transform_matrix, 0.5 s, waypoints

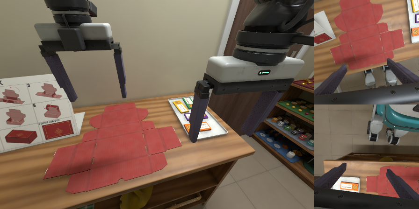R 322 -187 241, 0 0 -100, 0 100 0, 128. L 465 112 285, 0 0 -100, 0 -100 0, 128. Base. Camera 157 -12 451, 81 -11 -57, -14 -99 0
right matrix: -1.000 0.000 -0.003 0.322 0.000 1.000 -0.001 -0.187 0.003 -0.001 -1.000 0.241; gripper: 0.128
left matrix: 1.000 0.001 0.002 0.465 0.001 -1.000 -0.003 0.112 0.002 0.003 -1.000 0.285; gripper: 0.128
base: 0.000 0.000 0.000

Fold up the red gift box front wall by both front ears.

right matrix: -1.000 0.000 0.000 0.322 0.000 1.000 0.000 -0.188 0.000 0.000 -1.000 0.241
left matrix: 1.000 0.001 0.002 0.465 0.001 -1.000 -0.001 0.111 0.002 0.001 -1.000 0.285
base: 0.000 0.000 0.159
